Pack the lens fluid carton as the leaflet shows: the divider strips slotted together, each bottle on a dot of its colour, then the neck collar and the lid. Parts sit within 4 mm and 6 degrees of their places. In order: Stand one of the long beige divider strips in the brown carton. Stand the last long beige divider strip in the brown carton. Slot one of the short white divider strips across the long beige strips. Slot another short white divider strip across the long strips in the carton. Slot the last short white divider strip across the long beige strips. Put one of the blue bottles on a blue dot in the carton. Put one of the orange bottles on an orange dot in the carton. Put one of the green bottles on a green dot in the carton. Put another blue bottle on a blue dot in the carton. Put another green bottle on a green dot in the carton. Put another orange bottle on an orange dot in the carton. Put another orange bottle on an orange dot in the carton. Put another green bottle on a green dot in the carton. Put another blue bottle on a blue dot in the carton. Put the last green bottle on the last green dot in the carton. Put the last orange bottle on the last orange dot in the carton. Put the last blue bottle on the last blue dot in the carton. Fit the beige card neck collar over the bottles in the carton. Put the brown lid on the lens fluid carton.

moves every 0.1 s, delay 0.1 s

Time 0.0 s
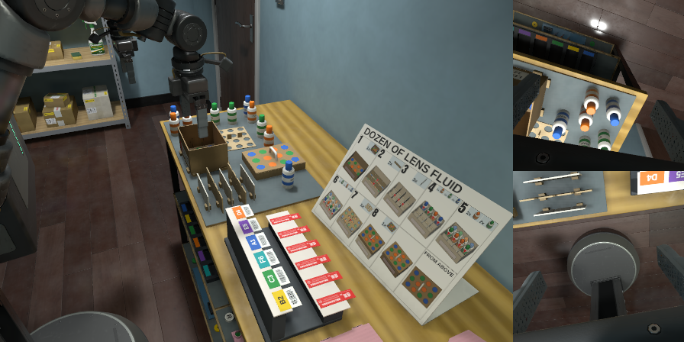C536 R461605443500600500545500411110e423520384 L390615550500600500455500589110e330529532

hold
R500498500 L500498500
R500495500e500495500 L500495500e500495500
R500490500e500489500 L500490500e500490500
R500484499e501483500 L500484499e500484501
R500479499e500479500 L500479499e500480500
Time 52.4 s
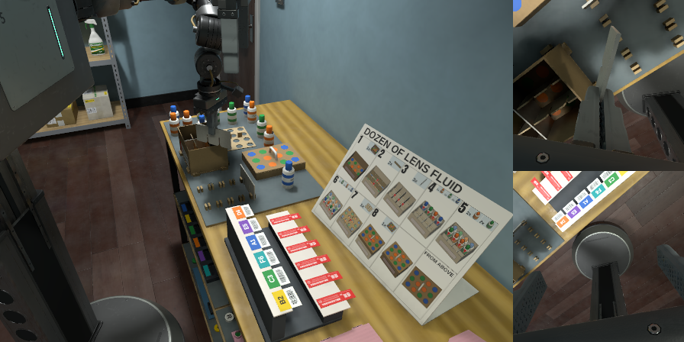C536 R491546388500600500490500400110e427461359 L465638495500600500460500408002e457543547

L482500535500463500500
L482500535500463500500
L483499535500463501500
L483500536501463501500
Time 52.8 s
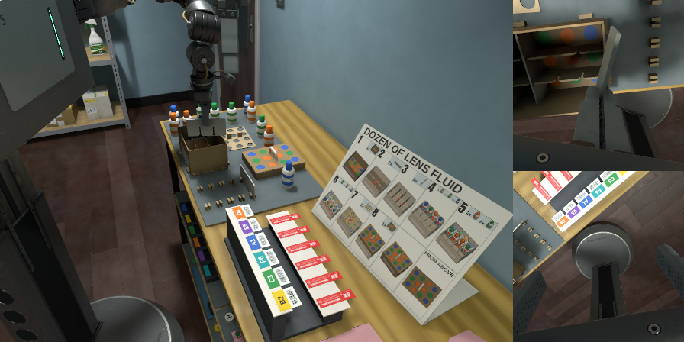C536 R491546388500600500490500400110e427462359 L458638509500600500510500401002e443543560

L484501534501465500500
L485507529501470500500
L489512522500478500500
L493514513500487500500
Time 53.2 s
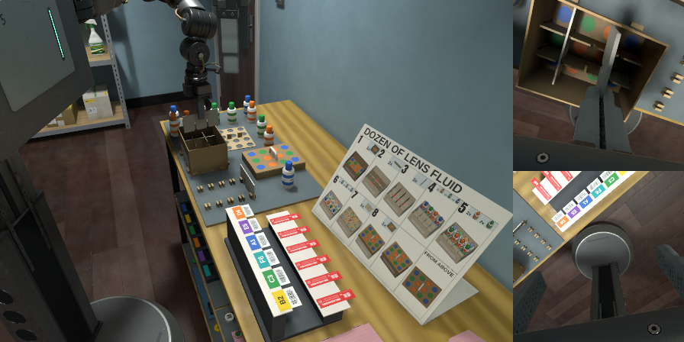C536 R491546388500600500490500400110e427462359 L453639522500600500552500415002e428544569

L497512505
L500508501
L501503499
hold
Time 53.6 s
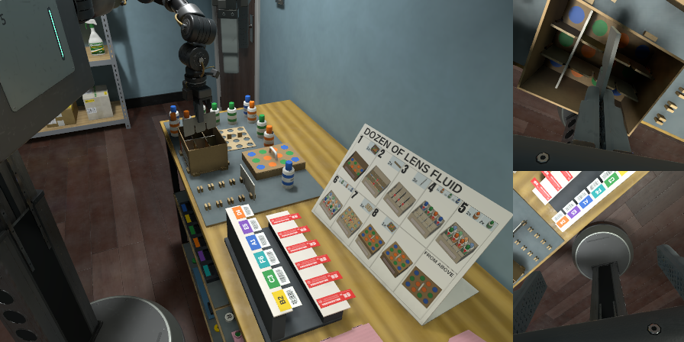C536 R491546388500600500490500400110e427462359 L452643524500600500559500419002e425546571

hold
hold
L500502500
L500505500
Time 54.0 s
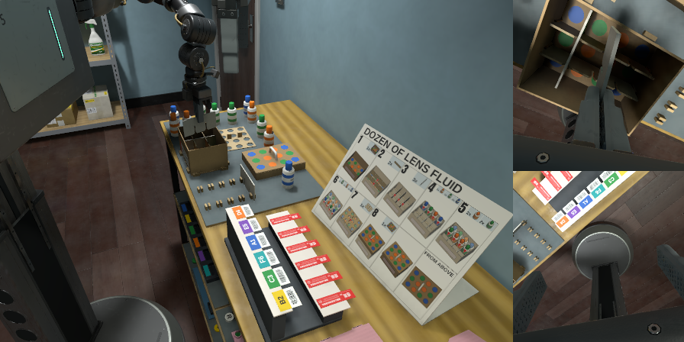C536 R491546388500600500490500400110e427462359 L452643524500600500559500419002e425546571

L500510500e504501498
L500514499e506502497
L500517500500506500500
L500519500500513500500
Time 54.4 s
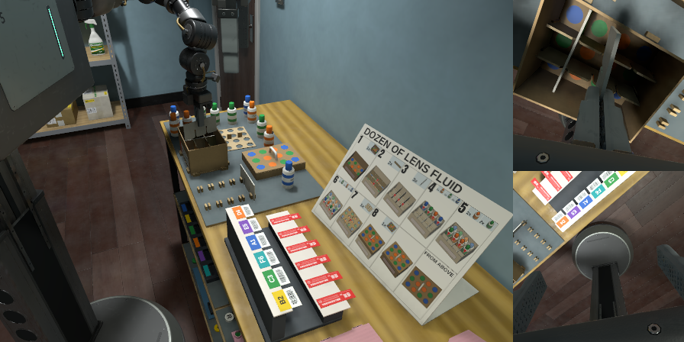C536 R491546388500600500490500400110e427461359 L452648524500600500558500419002e426546570

L500519500500518500500
L500519500500518499500
L500518500500512499500
L499518500
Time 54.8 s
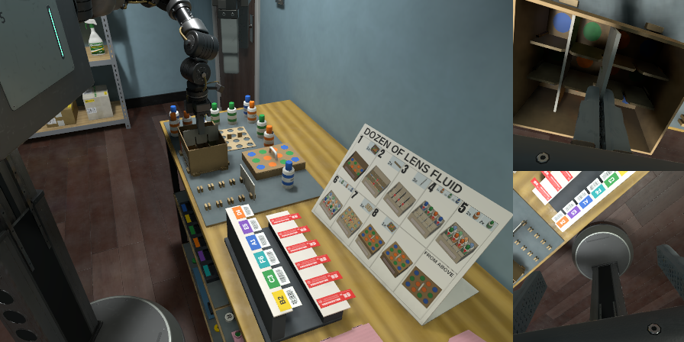C536 R491546388500600500490500400110e427461359 L452656524500600500539500408002e429550568

L499518500500501500500
L500518500
L500518500
L500518500
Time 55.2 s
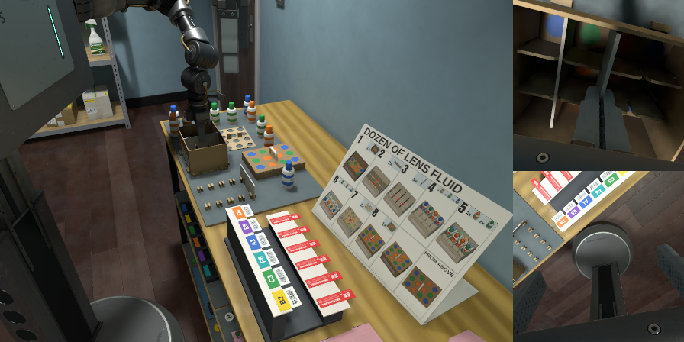C536 R491546388500600500490500400110e427461359 L452663524500600500537500407002e431553567

L500517499
L500516500
L500510500
L500506500
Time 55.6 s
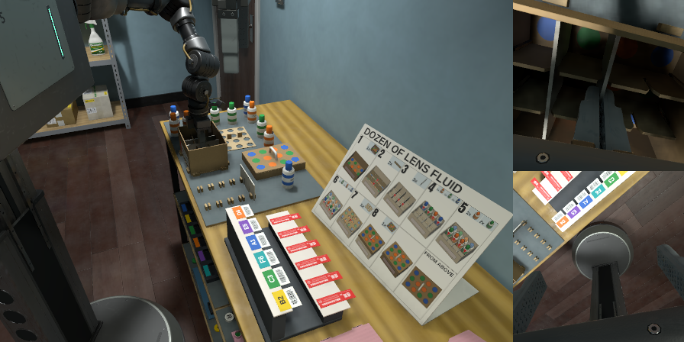C536 R491546388500600500490500400110e427461359 L452670524500600500537500407002e432557565

hold
hold
hold
L500500500500500500514
L500500500500500500510
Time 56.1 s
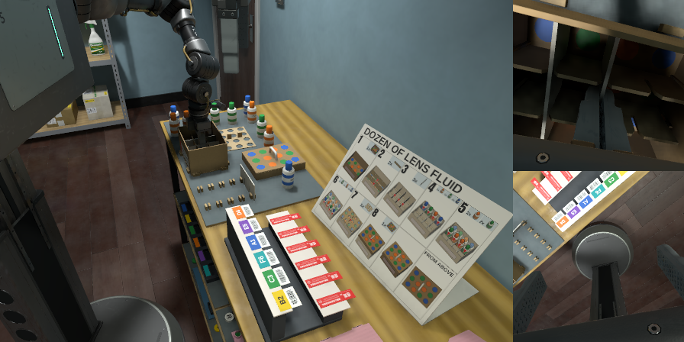C536 R491546388500600500490500400110e427461359 L452671524500600500537500407002e433558565

hold
hold
hold
hold
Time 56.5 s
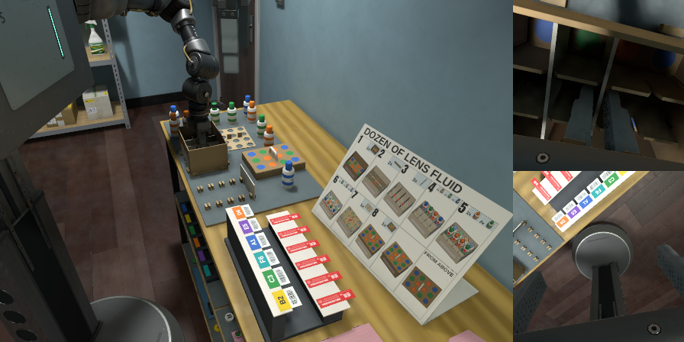C536 R491546388500600500490500400110e427461359 L452671524500600500537500407012e433558565

L499496500
L499490500
L500477500e496487504
L500460499e491477509
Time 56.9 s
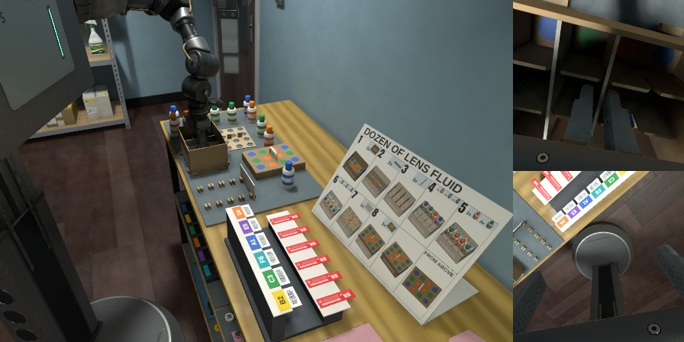C536 R491546388500600500490500400110e427461359 L451668524500600500537500407012e432557565

L501453499500501500500
L502458497500503500500
L507472492500509501500
L516485483500517501500
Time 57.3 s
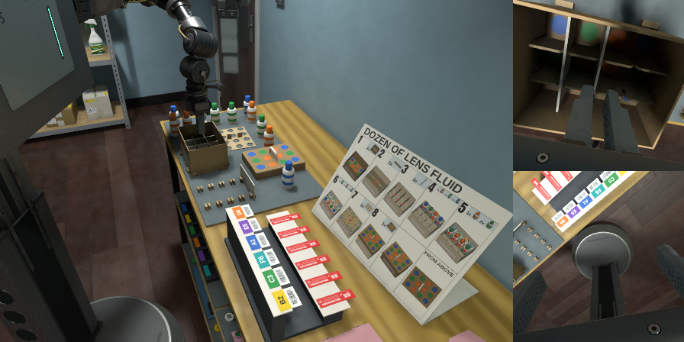C536 R491546388500600500490500400110e427461359 L452652523501600500534500406012e428549569

L525495475500526500500
L530500468500532500500
L533500465500535500518
L533500464501536500500e545500467
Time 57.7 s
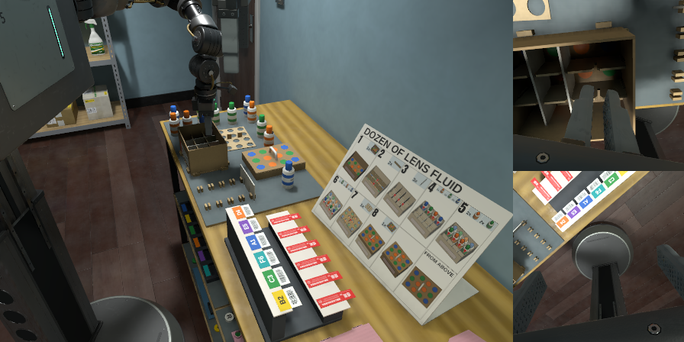C536 R491546388500600500490500400110e427461359 L462650513500600500498500400012e439548563

L533499464500536500500e543497464
L533499464500537500500
L534500464500537500500
L534500464500536500500
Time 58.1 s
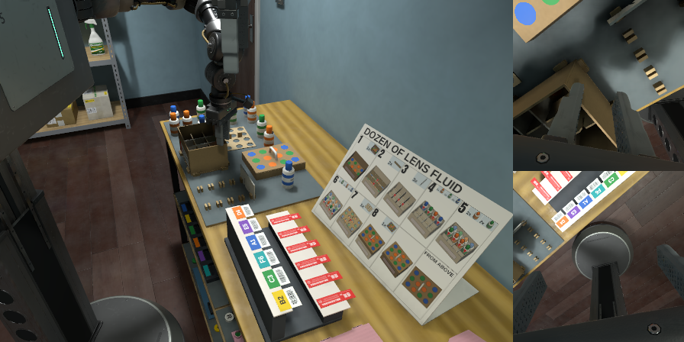C536 R491546388500600500490500400110e427461359 L474649499500600500450500413030e455548549

L533501465500535500500
L532503466499535500500
L528511470499531499500
L521520477500524499500
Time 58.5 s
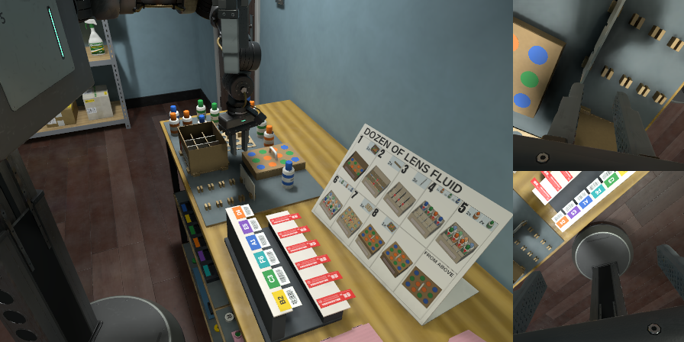C536 R491546388500600500490500400110e427461359 L487650485499600500416499446030e467548534

L512524486500516500500
L506518494
L502511499500502499500
hold
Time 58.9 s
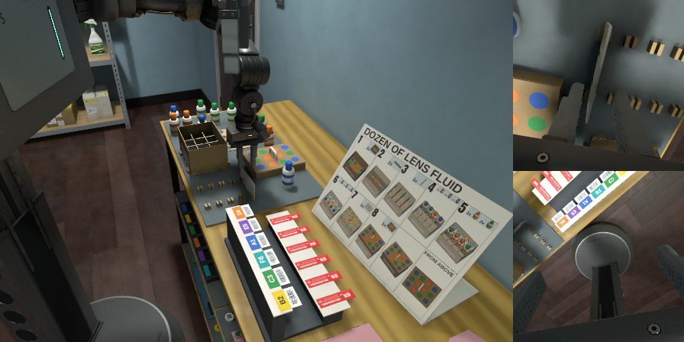C536 R491546388500600500490500400110e427461359 L492658479499600500407499463030e472553525

hold
hold
hold
L500503500500500500486
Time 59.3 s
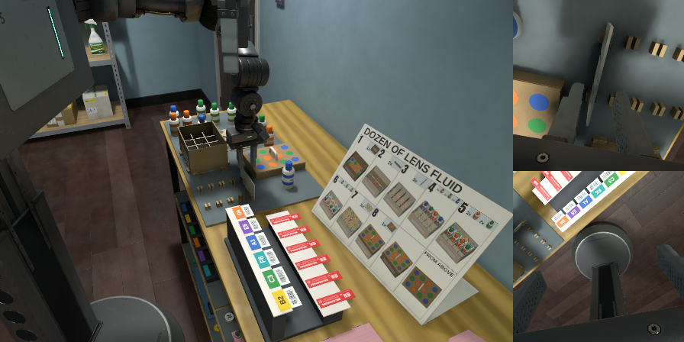C536 R491546388500600500490500400110e427461359 L492659479500600500407500464030e471554524

L500507500
L500516500e501507495
L500522500500499500500
L500525500
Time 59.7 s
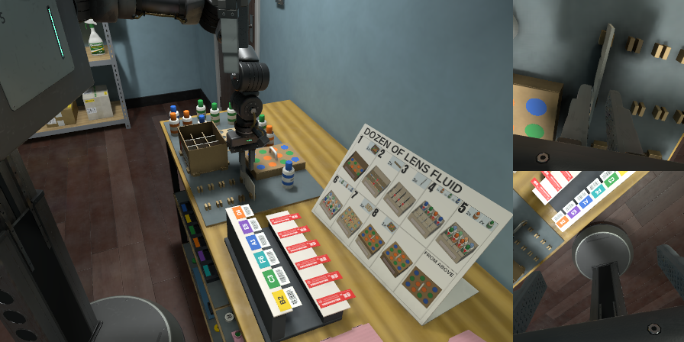C536 R491546388500600500490500400110e427461359 L492663479500600500407500464016e472555524

L500523500
L500515500
L500508500
L500503500
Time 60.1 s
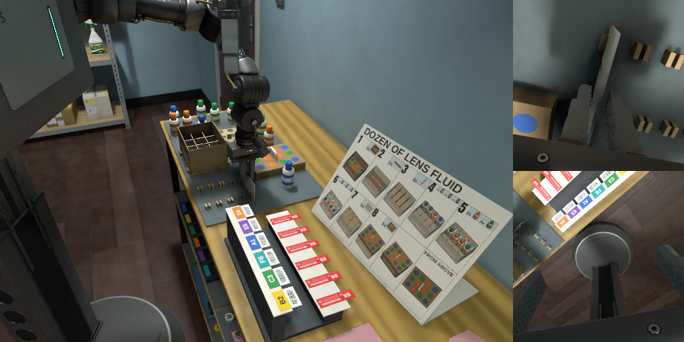C536 R491546388500600500490500400110e427461359 L492671479500600500407500463016e472561521

hold
hold
L500499500500500500484
hold
hold
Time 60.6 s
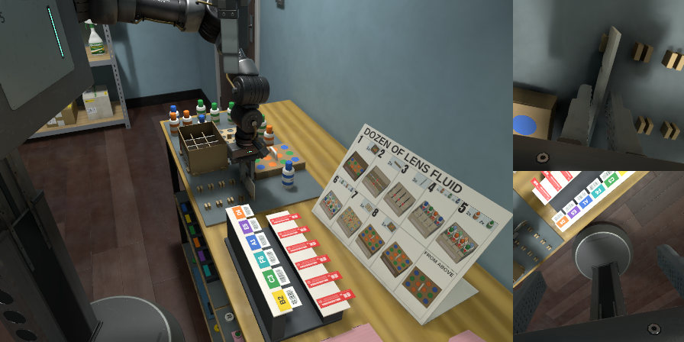C536 R491546388500600500490500400110e427461359 L492671479500600500407500463016e471562521

hold
hold
hold
L500494500
L500484500
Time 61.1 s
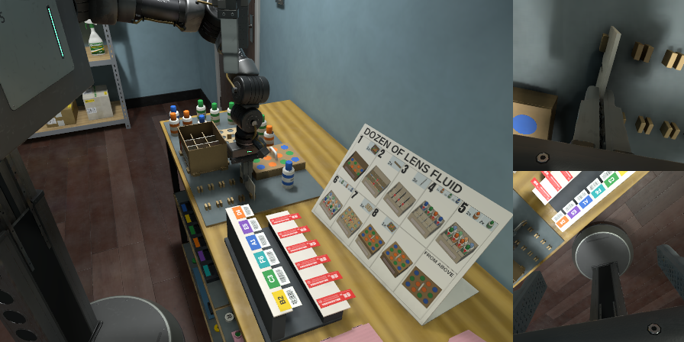C536 R491546388500600500490500400110e427461359 L492671479500600500407500463002e471561521

L500466500
L498451501500498500500
L493442506500491500500
L487441511500483501500
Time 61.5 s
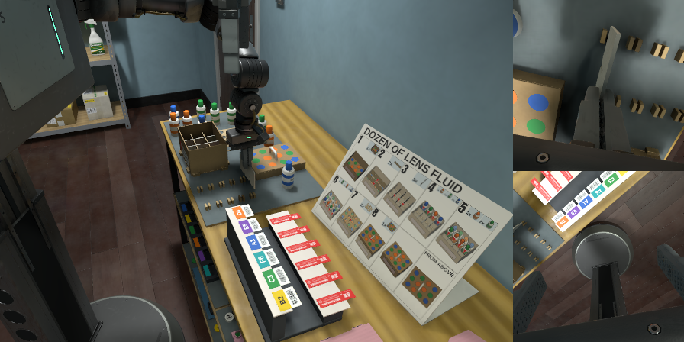C536 R491546388500600500490500400110e427461359 L492657480501600500408501461002e471554525

L480449517500473501500e486468528
L476462521500467501500e483476529
L474478524500464501500e481488529
L473490525500462501500e479496529
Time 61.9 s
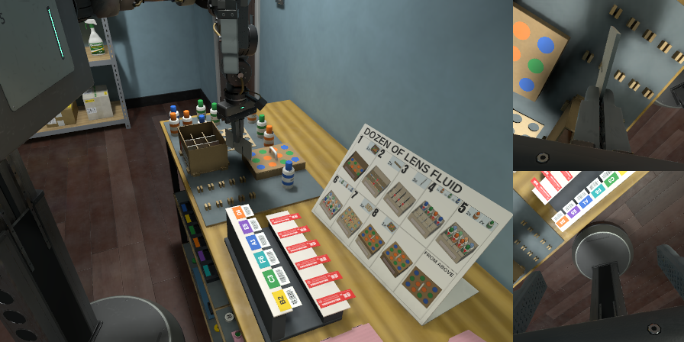C536 R491546388500600500490500400110e427462359 L484639487501600500428500430002e466542536

L473498525500462501500
L473500524500463500500
L473500523500463500500
L473500524500463501500
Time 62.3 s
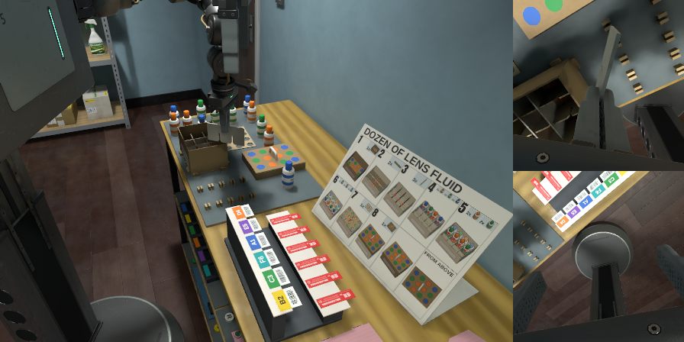C536 R491546388500600500490500400110e427462359 L474637497501600500472500404002e458541547

L473500524500463501500
L473500524500463500500
L473500523500463500500e472499521
L475501523500464500500
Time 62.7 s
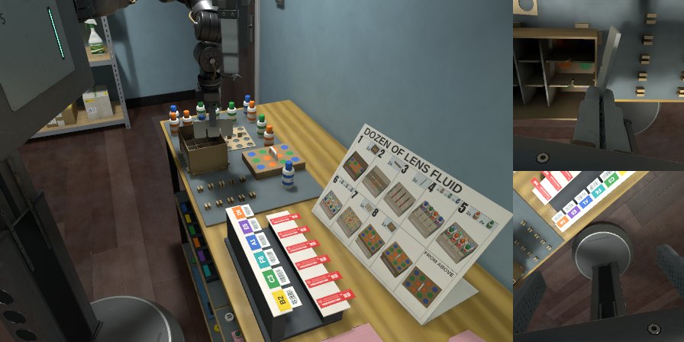C536 R491546388500600500490500400110e427462359 L464637506500600500522500402002e447543557

L479506519500470501500
L483513515501477501500
L491515508501487500500
L496513503500494500500
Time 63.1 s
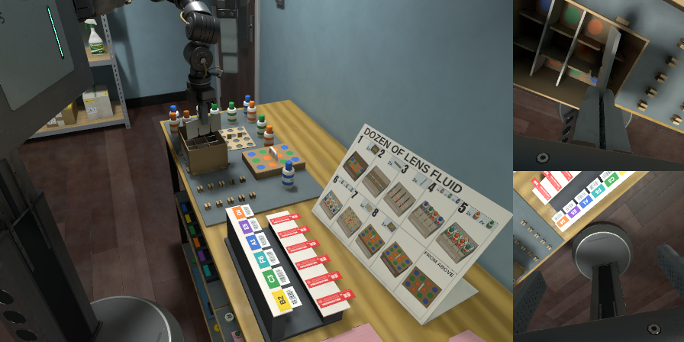C536 R490546388500600500490500400110e427461359 L456640514500600500557500418002e438544564

hold
L500502500
L500500500
hold
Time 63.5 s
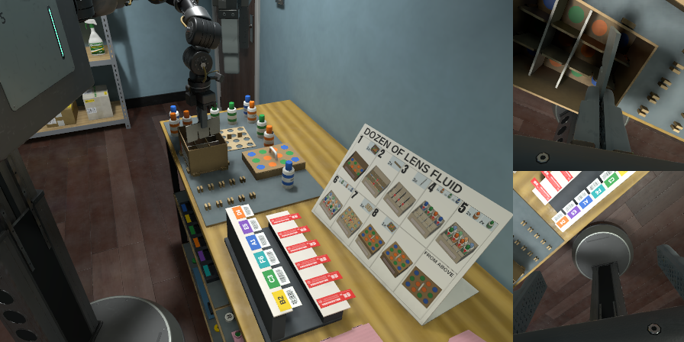C536 R491546388500600500490500400110e427461359 L456643514500600500559500419002e437545564

hold
L500502500
L500505500
L500510499
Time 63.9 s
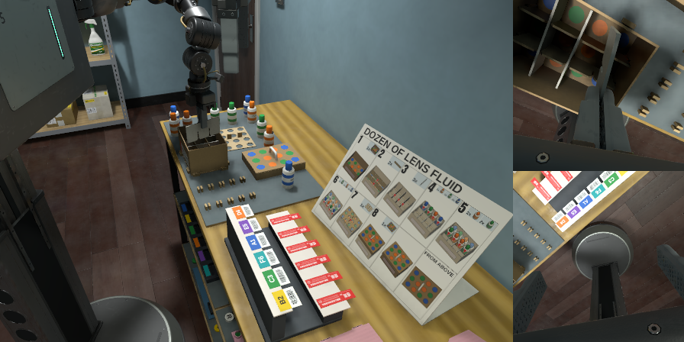C536 R491546388500600500490500400110e427461359 L456644514500600500559500419002e437546564

L500515499500501500500
L500518500500506500500
L500518500500512500500
L500519500500518499500
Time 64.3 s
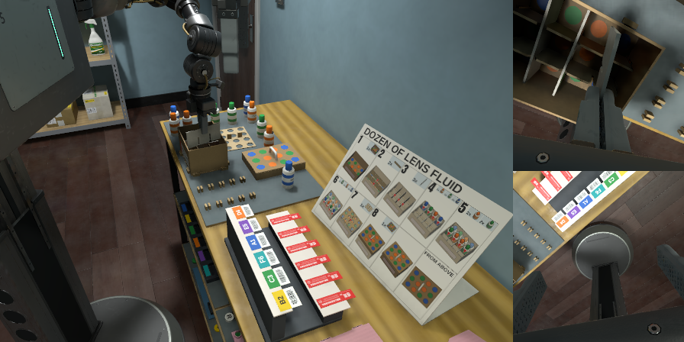C536 R491546388500600500490500400110e427461359 L456650514499600500555500417002e438548563

L500519500500519499500
L500518500500513500500
L500518500500506500500
L500519500
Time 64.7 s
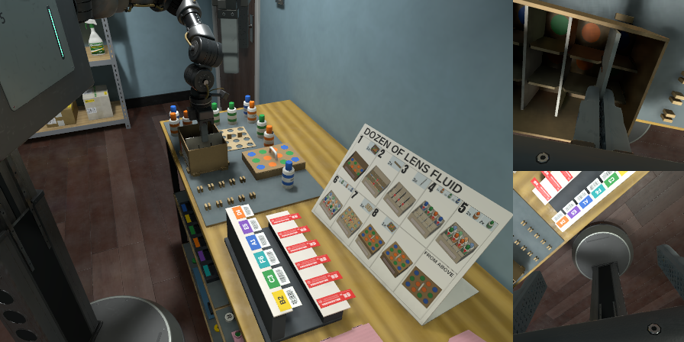C536 R491546388500600500490500400110e427461359 L456657514500600500537500407002e439552562

L500519500e504508496
L499518500e505507495
L500518500
L500517500
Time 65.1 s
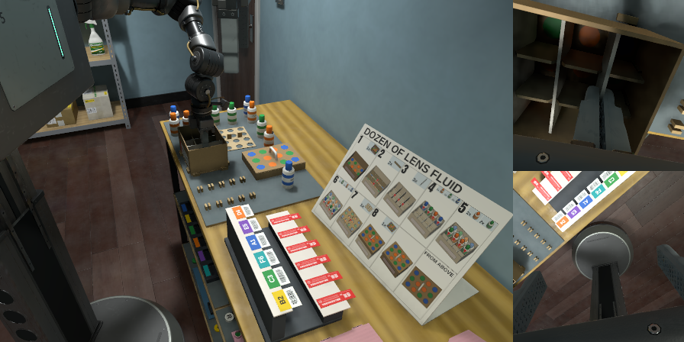C536 R491546388500600500490500400110e427461359 L456665514500600500536500407002e441556560

L500515500
L499511500
L500506500
hold
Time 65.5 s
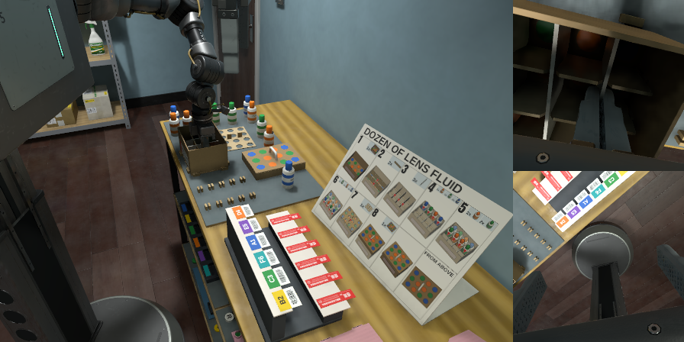C536 R491546388500600500490500400110e427461359 L456670514500600500536500407002e442559559

L500500499
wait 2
L500500499500500500514
L500500500500500500510
hold
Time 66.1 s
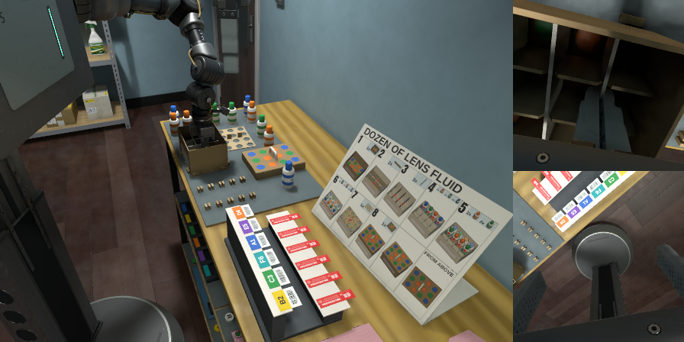C536 R491546388500600500490500400110e427461359 L456670514500600500536500407002e442560559

hold
hold
hold
hold
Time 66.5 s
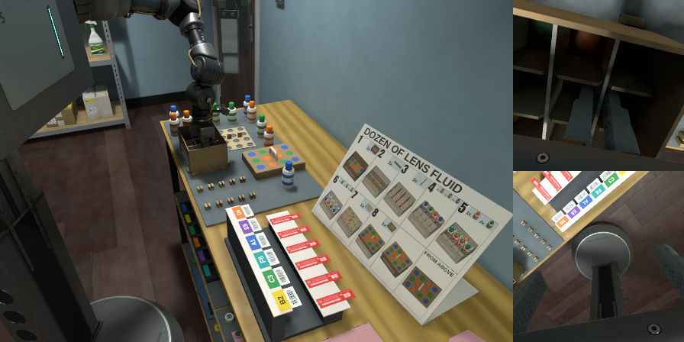C536 R491546388500600500490500400110e427461359 L456670514500600500536500407012e442560559

hold
L500496499
L500490499
L500476500
L499459500
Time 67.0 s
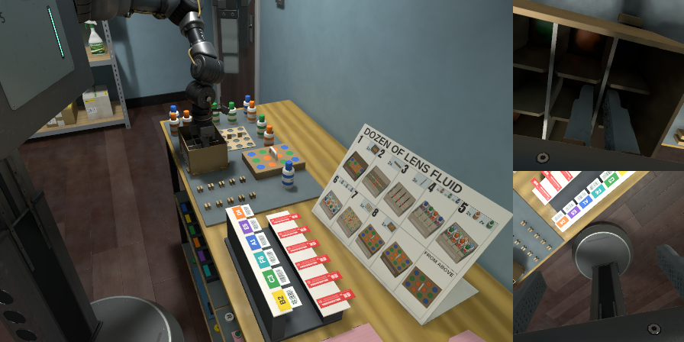C536 R491546388500600500490500400110e427461359 L456669514500600500536500407012e442559559

L501447504
L503445510500499500500
L507456524501498499500
L514471540501497499500
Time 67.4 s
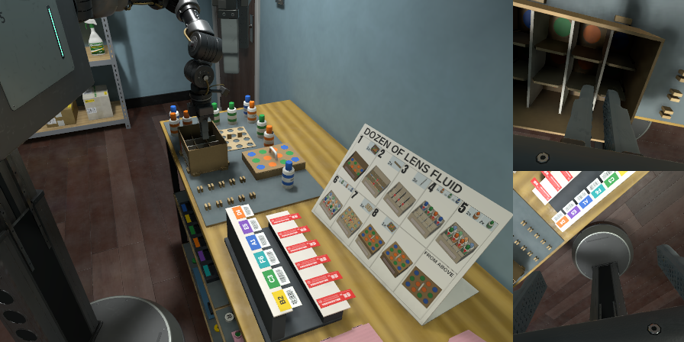C536 R491546388500600500490500400110e427461359 L456651516500600500536500407012e437549564

L518486554501496498532
L521495562501495498500e467490516
L521499564502495497500
L522500565502495497500
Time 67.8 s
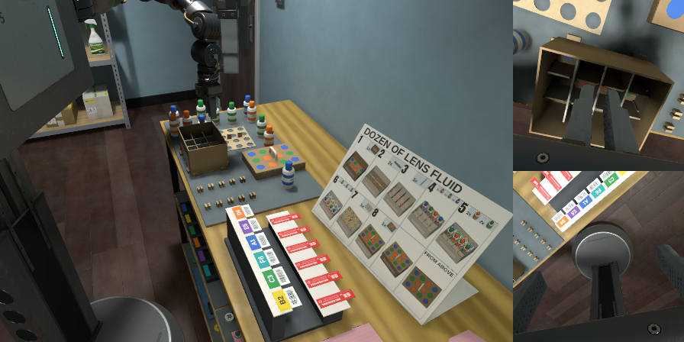C536 R491546388500600500490500400110e427461359 L463643534503600501541500409016e423544571

L521499564502495497500
L521499564502495497500
L521500564502495497500
L522500564502495497500
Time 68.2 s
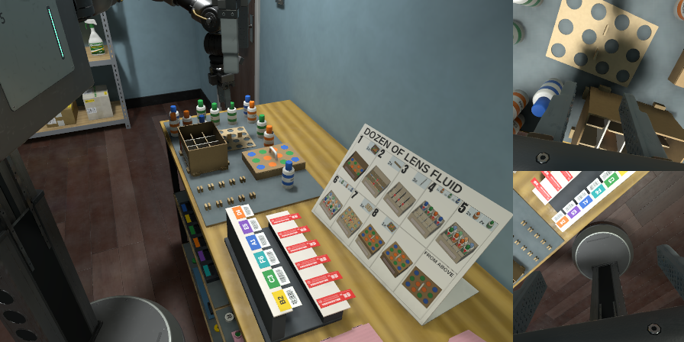C536 R491546388500600500490500400110e427461359 L472643559506600503547500412044e417543574

L522500565502495497500
L522500565503495497500
L522501564503495497500e528502490
L522503562503495498500
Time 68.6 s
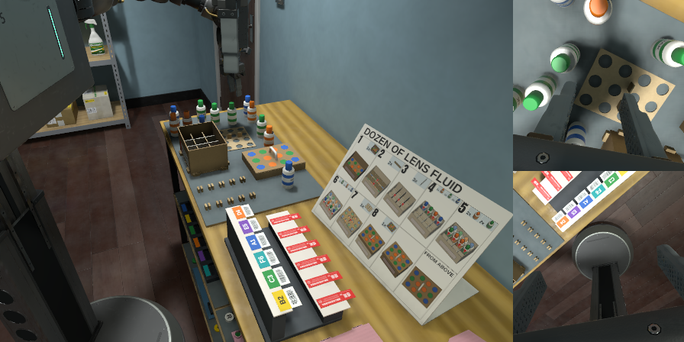C536 R491546388500600500490500400110e427461359 L481643585510599505553499415044e421544572

L520509556503495498500
L515521543502496498500
L510524526
L505520512
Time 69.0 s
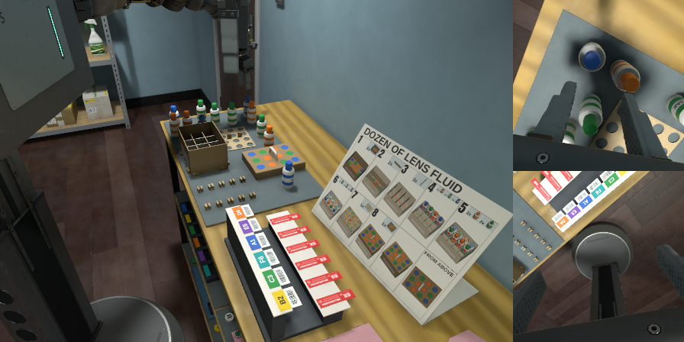C536 R491546388500600500490500400110e427461359 L488646607512599508559499419044e436551564

L501512503
hold
hold
hold
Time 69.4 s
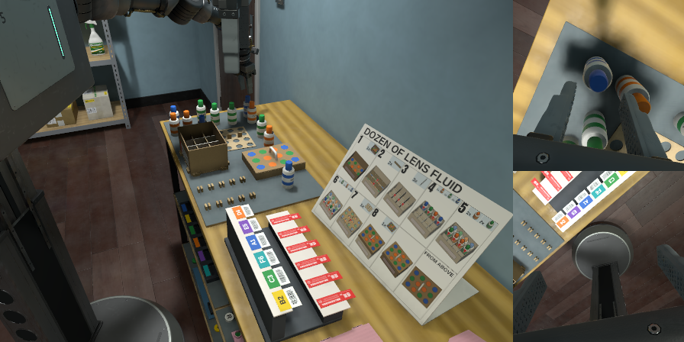C536 R491546388500600500490500400110e427461359 L490652610512599508559500419044e441558560

hold
hold
hold
L501504500501500500490
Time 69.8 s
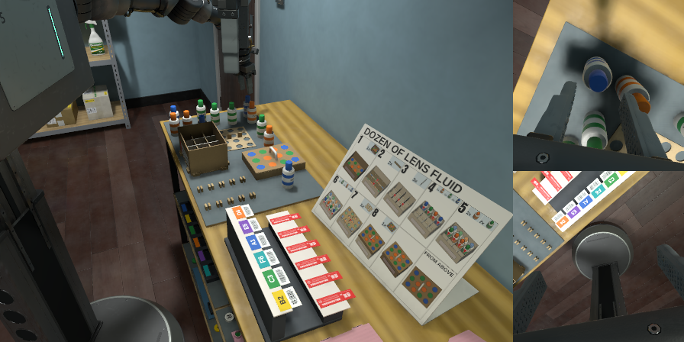C536 R491546388500600500490500400110e427461359 L490652610513599509559500419044e441557560

L501510501
L501518501
L500523501
L500520500
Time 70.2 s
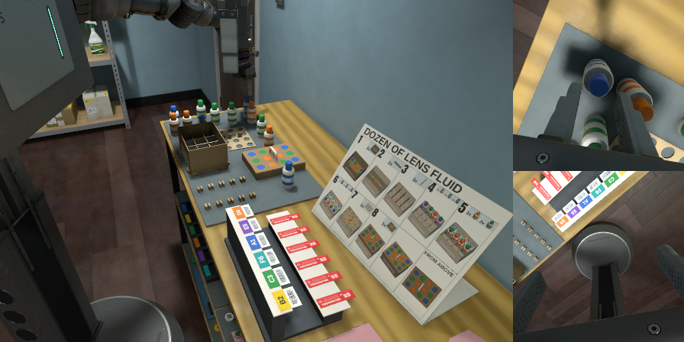C536 R491546388500600500490500400110e427461359 L490656610513599510559500419034e442562558

L500513499
hold
hold
hold
